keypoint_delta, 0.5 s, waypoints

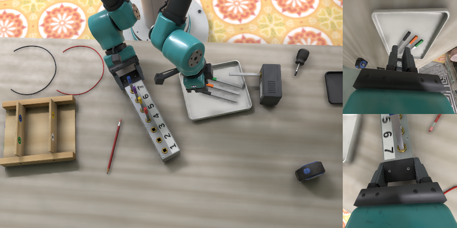R -166 1115 507, 37 59 -71, -89 0 -46, 60. L 52 1045 457, 26 96 -8, 4 7 100, 14. Camera 1140, -3 94 33, 100 3 0

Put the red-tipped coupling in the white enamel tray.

R501501500489502495507501504 L513486474323483481353483467
